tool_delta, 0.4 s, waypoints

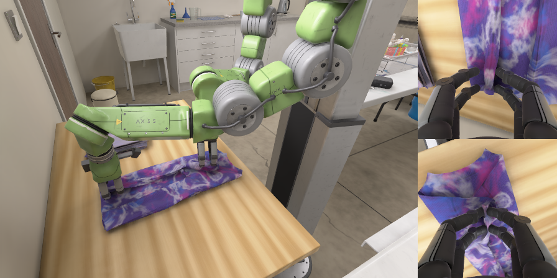R -1 478 562, 3 97 -22, 12 -22 -97, 0, tips 18 -10 144, 18 6 142, -18 8 143, -18 -8 143. L -273 488 470, -12 96 25, 40 28 -87, 27, tips 19 22 147, 18 -22 147, -18 -21 147, -18 22 147. Base. Camera 518, 1 57 82, 100 -1 0

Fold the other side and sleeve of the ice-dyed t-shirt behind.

R500500500t500522488i500472482m500470481r500530482 L500502497500500500510t500505500i500495500m500494500r500506500 B500500500
